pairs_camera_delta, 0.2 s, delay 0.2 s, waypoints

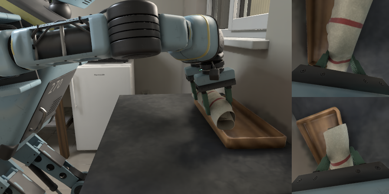R 229 37 705, 22 94 27, -97 22 6, 57. L 230 -9 879, 23 93 27, -97 22 6, 60. Base. Camera 309, -2 -96 -27

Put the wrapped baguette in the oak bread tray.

R: position x=+42 y=+1 z=+2 rotation rx=+0.0 ry=-0.1 rz=-0.3 grip=-2 | L: position x=+40 y=+1 z=+0 rotation rx=-0.1 ry=+0.1 rz=-0.4 grip=-1 | base forward=+0 left=+0 turn_left=+0.0
